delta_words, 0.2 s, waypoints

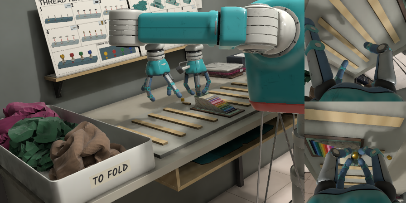R 128 373 1371, 1 100 1, 2 -1 100, 26, tips 0 -20 124, 20 0 123, 0 19 123, -20 0 123. L -13 331 1232, 0 100 1, 77 -1 64, 57, tips 0 35 124, 97 0 108, 0 -36 123, -95 0 110. Base. Camera 456, -4 27 96, 99 13 0

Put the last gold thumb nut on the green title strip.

R left 2 up 14 away 3 ccw 2 open 1t500500500i500500500m500500500r500500500 L open 1t500501499i500500500m500499500r499500499 B500500500
